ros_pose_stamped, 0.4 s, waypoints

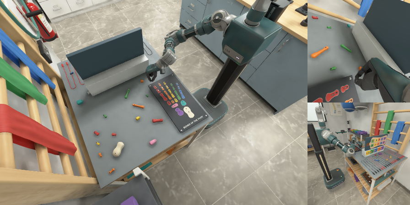R 539 -226 868, 9 9 -99, 66 -75 -1, 0, tips 15 42 124, 17 53 126, 7 44 68, -10 41 61, -21 40 55. Base. Camera 878 309 1692, -26 -41 -88, -82 58 -2
pose: {position: {x: 0.5388, y: -0.2257, z: 0.8677}, orientation: {x: -0.934, y: -0.352, z: -0.060, w: 0.027}}
gripper: {position: 0.0000}
thumb: {thumb_x: 0.0148, thumb_y: 0.0420, thumb_z: 0.1242}
index: {index_x: 0.0172, index_y: 0.0534, index_z: 0.1259}
middle: {middle_x: 0.0065, middle_y: 0.0442, middle_z: 0.0681}
ring: {ring_x: -0.0101, ring_y: 0.0412, ring_z: 0.0605}
little: {little_x: -0.0213, little_y: 0.0402, little_z: 0.0546}
base: {forward: 0.0000, left: 0.0000, turn_left: 0.000}

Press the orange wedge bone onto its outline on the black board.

pose: {position: {x: 0.5515, y: -0.2926, z: 0.8488}, orientation: {x: -0.977, y: -0.215, z: -0.006, w: 0.003}}
thumb: {thumb_x: 0.0149, thumb_y: 0.0461, thumb_z: 0.1229}
index: {index_x: 0.0177, index_y: 0.0494, index_z: 0.1246}
middle: {middle_x: 0.0065, middle_y: 0.0443, middle_z: 0.0681}
ring: {ring_x: -0.0103, ring_y: 0.0412, ring_z: 0.0605}
little: {little_x: -0.0204, little_y: 0.0399, little_z: 0.0554}
